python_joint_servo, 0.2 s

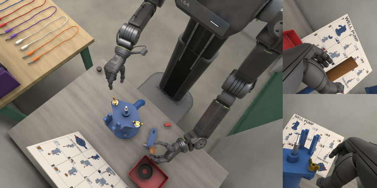R joints -24 13 -14 128 6 -39 23, 402 -104 272, 35 37 -86, 93 -1 38, 33, tips 12 8 104, 12 70 105, 5 37 63, -9 34 55, -18 32 50. L joints -3 7 5 56 137 -48 -33, 468 185 155, 47 -87 15, -87 -43 25, 45, tips 13 -10 105, 17 -69 105, 3 -67 105, -10 -69 102, -23 -69 92. Torso joints 901. Base. Camera 616 144 962, -34 -20 -92, -68 73 9
right.servo_j([-0.415, 0.230, -0.244, 2.229, 0.101, -0.674, 0.406])
right.gripper.move(0.033)
right.move_thumb(0.012, 0.008, 0.104)
right.move_index(0.012, 0.070, 0.105)
right.move_middle(0.005, 0.037, 0.063)
right.move_ring(-0.009, 0.034, 0.055)
right.move_little(-0.018, 0.032, 0.050)
left.servo_j([-0.050, 0.126, 0.085, 0.979, 2.384, -0.831, -0.576])
left.gripper.move(0.045)
left.move_thumb(0.013, -0.010, 0.105)
left.move_index(0.017, -0.069, 0.105)
left.move_middle(0.003, -0.067, 0.105)
left.move_ring(-0.010, -0.069, 0.102)
left.move_little(-0.023, -0.069, 0.092)
torso.move(0.901)
base.move(0.000, 0.000, 0.000)

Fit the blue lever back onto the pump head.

right.move_thumb(0.013, 0.008, 0.104)
right.move_index(0.013, 0.071, 0.105)
right.move_little(-0.018, 0.033, 0.049)
left.servo_j([-0.048, 0.120, 0.082, 0.984, 2.380, -0.822, -0.575])
left.gripper.move(0.042)
left.move_thumb(0.012, -0.010, 0.105)
left.move_index(0.017, -0.067, 0.105)
left.move_middle(0.003, -0.066, 0.105)
left.move_ring(-0.010, -0.067, 0.102)
left.move_little(-0.023, -0.068, 0.092)
